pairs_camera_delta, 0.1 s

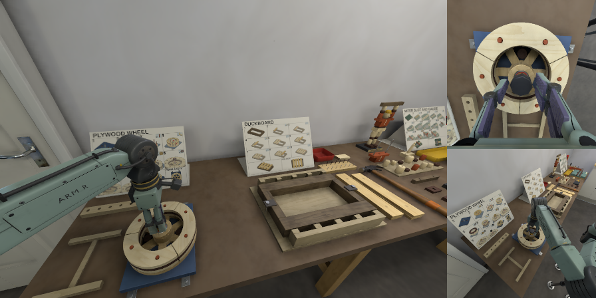R -204 219 468, 0 87 49, 26 47 -84, 53. Base. Camera 534, 0 -87 -49

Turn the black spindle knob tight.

position x=+0 y=+0 z=+0 rotation rx=+0.0 ry=-13.9 rz=-7.9 grip=-40 | base forward=+0 left=+0 turn_left=+0.0
